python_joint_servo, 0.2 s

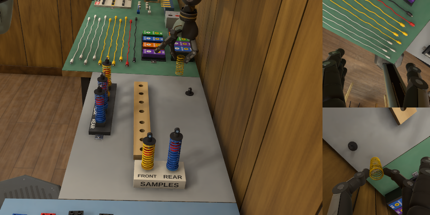R joints 99 3 -123 47 -70 31 14, 681 -107 930, -2 4 -100, -53 84 4, 26, tips 0 -22 145, 23 94 137, 0 21 147, -23 94 136. L joints 140 49 -130 123 -74 26 -114, 446 277 1079, 0 0 -100, 0 -100 0, 126, tips 0 76 145, 23 -74 147, 0 -74 147, -23 -74 147. Torso joints 750. Base. Camera 52 -1052 1451, 43 72 -55, 88 -46 8
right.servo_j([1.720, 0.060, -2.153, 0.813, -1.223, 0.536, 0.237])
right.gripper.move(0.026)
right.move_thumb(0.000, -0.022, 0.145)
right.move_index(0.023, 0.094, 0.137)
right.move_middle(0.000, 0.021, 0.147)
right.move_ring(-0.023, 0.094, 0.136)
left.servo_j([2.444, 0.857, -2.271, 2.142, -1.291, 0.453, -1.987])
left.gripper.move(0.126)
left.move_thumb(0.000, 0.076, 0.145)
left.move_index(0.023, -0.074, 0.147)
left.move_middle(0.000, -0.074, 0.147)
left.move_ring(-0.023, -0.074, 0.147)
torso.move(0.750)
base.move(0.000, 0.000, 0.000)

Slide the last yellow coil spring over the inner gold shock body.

right.servo_j([1.827, 0.207, -2.071, 1.136, -1.248, 0.453, 0.373])
right.gripper.move(0.011)
right.move_thumb(0.000, -0.017, 0.144)
right.move_index(0.023, 0.092, 0.137)
right.move_middle(0.000, 0.013, 0.145)
right.move_ring(-0.023, 0.088, 0.140)
left.servo_j([2.444, 0.857, -2.271, 2.144, -1.291, 0.452, -1.986])
